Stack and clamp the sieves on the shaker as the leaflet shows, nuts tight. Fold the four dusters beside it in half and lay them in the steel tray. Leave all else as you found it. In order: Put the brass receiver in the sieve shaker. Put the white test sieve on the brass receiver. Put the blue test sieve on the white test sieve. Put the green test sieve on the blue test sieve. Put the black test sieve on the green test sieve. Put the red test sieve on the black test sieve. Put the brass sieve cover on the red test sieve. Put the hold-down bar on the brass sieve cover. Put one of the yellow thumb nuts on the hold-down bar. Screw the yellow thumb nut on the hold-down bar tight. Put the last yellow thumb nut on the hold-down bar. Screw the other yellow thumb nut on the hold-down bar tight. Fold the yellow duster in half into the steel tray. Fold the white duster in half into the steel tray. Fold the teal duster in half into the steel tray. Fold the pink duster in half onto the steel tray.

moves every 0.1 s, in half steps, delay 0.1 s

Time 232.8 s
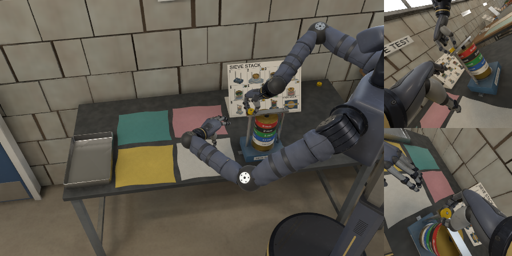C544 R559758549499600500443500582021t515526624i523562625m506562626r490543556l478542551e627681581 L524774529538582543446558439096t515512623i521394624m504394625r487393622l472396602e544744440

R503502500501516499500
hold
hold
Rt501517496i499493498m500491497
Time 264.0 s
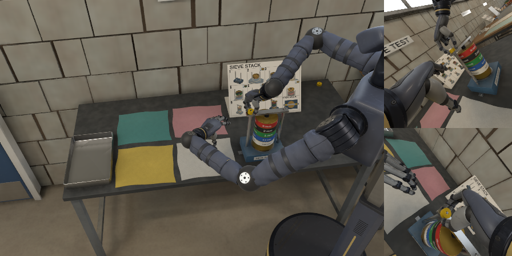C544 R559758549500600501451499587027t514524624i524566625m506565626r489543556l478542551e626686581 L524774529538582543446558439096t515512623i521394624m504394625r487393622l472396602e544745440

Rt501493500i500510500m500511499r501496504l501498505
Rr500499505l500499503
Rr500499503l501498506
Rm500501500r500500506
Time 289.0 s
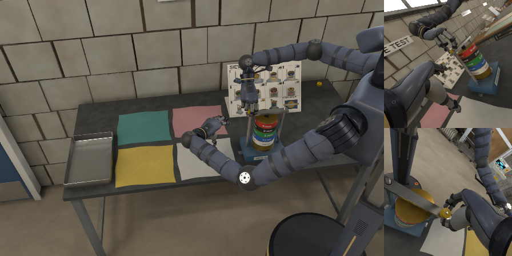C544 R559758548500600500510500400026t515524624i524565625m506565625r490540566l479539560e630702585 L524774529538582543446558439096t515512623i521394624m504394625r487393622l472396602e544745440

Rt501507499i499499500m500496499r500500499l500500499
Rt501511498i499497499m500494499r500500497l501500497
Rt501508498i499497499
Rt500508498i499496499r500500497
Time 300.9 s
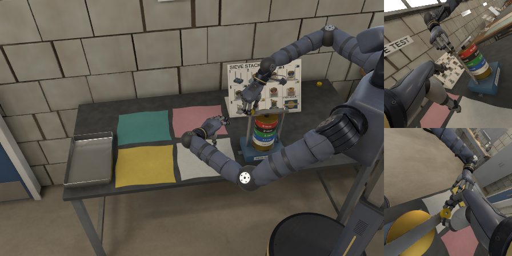C544 R559759548500600500420500440021t514526624i524562625m506563625r490543556l478542551e646690597 L524774529538582543446558439096t515512623i521394624m504394625r487393622l472396602e544745440

R499500501500540500500e497450494
R500500500499536501500
R500500500500530500500
R500500500499524499500
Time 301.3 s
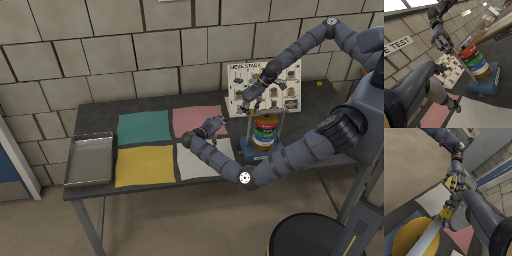C544 R559759548499600500407499463021t514526624i524562625m506563625r490543556l478542551e646682596 L524774529538582543446558439096t515512623i521394624m504394625r487393622l472396602e544745440

R501500501499516499500
hold
hold
R500500500
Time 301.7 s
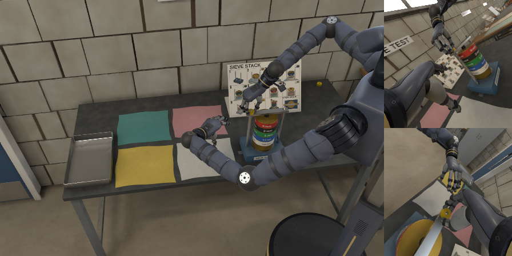C544 R559759548500600500405500470021t515526624i524562625m506563625r490543556l478542551e646681596 L524774529538582543446558439096t515512623i521394624m504394625r487393622l472396602e544745440

hold
R500500500500504500500
R500500500500512500500
R501500501501520499500e496488496
R501500501501526499500
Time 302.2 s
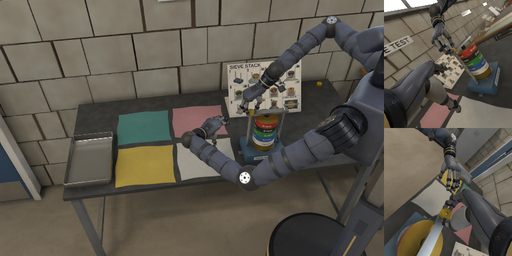C544 R559759548500600500402500478021t515527624i524562625m506563625r490543556l478542551e645680595 L524774529538582543446558439096t515512623i521394624m504394625r487393622l472396602e544745440

R500502500500532500500
R501500501500540500500
R501500501500542500500
R500500500500542500500
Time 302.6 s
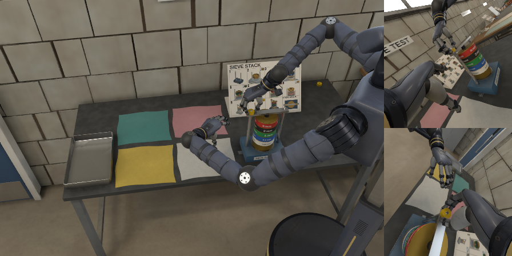C544 R559759548499600500400500506021t515527624i524562625m506563625r490543556l478542551e643682594 L524774529538582543446558439096t515512623i521394624m504394625r487393622l472396602e544745440

R500500500501544499500
R501500501501544499500e474500483
R501500501500542500500
R500500500500542500500
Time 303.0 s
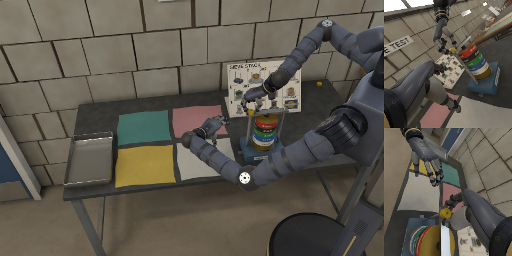C544 R559759549499600500408499538021t515526624i524562625m506563625r490543556l478542551e639683592 L524774529538582543446558439096t515512623i521394624m504394625r487393622l472396602e544745440

R501500501500542500500
R501500501501542499500t504517496i498491497e467502476
R500500500500544497500
R500502500500544500500
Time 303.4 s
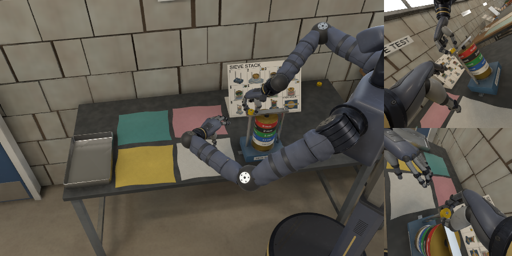C544 R559759549500600500425500566021t516526624i524562625m506563625r490543556l478542551e632684587 L524774529538582543446558439096t515512623i521394624m504394625r487393622l472396602e544744440

R503502500500540500500
R503500500500534500500e477500478
R500500500500528497500
R500500500500522497500
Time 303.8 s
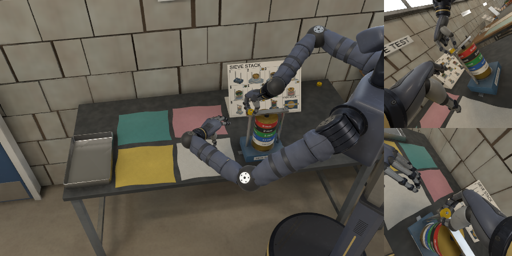C544 R559759549499600500443499582021t516526624i524562625m506563625r490543556l478542551e628685583 L524775529538582543446557439096t515512623i521394624m504394625r487393622l472396602e544745440

R501502499500514500500t501517495
hold
hold
R500500500
R500498500
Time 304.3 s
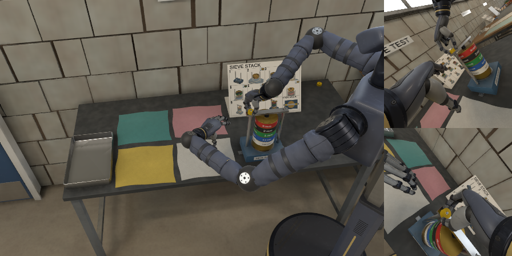C544 R559759549500600500451500587021t515526624i524562625m506563625r490543556l478542551e626686581 L524774529538582543446558439096t515512623i521394624m504394625r487393622l472396602e544745440

R500496500
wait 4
R503498500
R503500500
R500502500
hold
hold
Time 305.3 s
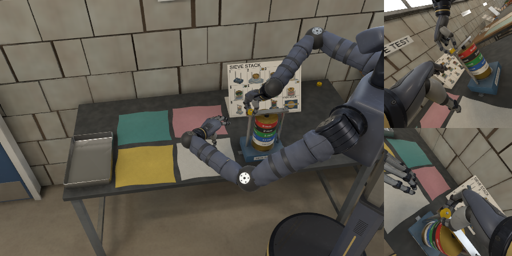C544 R559759549500600500451500587021t515526624i524562625m506563625r490543556l478542551e626686581 L524774529538582543446558439096t515512623i521394624m504394625r487393622l472396602e544745440

hold
Rt501509498i499496499m500496499
Rt500501500i500501500m500499500
Rt500498500i500502500m500502500
Rt500497500i500503500m500503500
Rt500497500i500504500m500504500
Rt500493500i500511500m500509500r500499502l500499501
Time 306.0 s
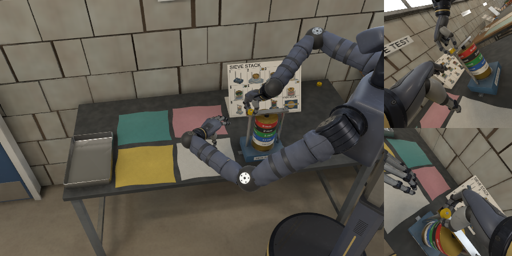C544 R559759549500600500450500587027t515523624i524564625m506566625r490543556l478542551e626686581 L524774529538582543446558439096t515512623i521394624m504394625r487393622l472396602e544745440

Rt500493500i500516500m500511500r500497503l501497503
Rt500495500i500516500r500498506l501498505
Ri500505500r500499504
Ri500499500r500500503l500500503
